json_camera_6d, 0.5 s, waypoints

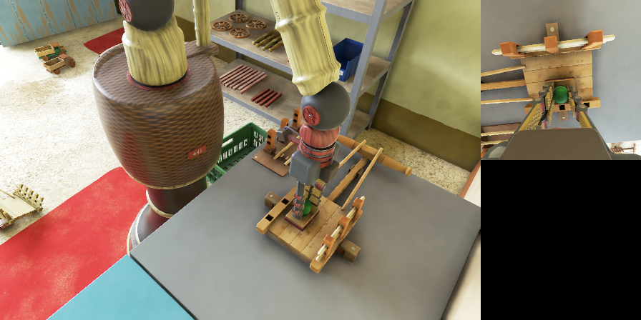R 142 105 770, 0 71 71, -71 50 -50, 28. Base. Camera 689, 0 -71 -71
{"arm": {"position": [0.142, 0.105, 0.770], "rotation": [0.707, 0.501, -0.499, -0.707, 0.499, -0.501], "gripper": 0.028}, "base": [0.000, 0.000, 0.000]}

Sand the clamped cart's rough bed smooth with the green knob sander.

{"arm": {"position": [0.129, 0.118, 0.767], "rotation": [0.708, 0.499, -0.499, -0.706, 0.501, -0.501], "gripper": 0.000}, "base": [0.000, 0.000, 0.000]}
